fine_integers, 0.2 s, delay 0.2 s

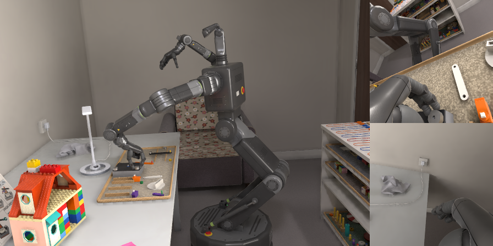R 462 -226 478, -5 41 -91, 99 12 0, 96, tips 15 -12 123, 21 106 124, 4 106 125, -13 107 122, -28 104 102. L 307 535 57, 0 0 -100, 71 70 0, 18, tips 14 -29 124, 24 -62 125, 6 -63 125, -10 -43 56, -22 -42 51. Base. Camera -648 1992 696, 41 -88 -24, -91 -40 -7
46173,-22556,47781,-18525,-20899,-3979,9600,1495,-1203,12307,2109,10564,12424,396,10632,12533,-1253,10668,12163,-2814,10436,10223,30721,53514,5698,12092,28978,58,1813,1411,-2947,12426,2397,-6238,12546,552,-6283,12485,-1000,-4301,5581,-2199,-4205,5080,0,0,0

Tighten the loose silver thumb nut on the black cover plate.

46157,-22547,47787,-18528,-20909,-3993,9600,1492,-1200,12307,2113,10562,12425,393,10631,12533,-1256,10666,12164,-2816,10434,10224,30685,53584,5722,9398,29982,46,2492,1401,-2666,12444,2437,-6628,12537,551,-6703,12488,-1030,-4241,5608,-2146,-4162,5108,-1,-3,0
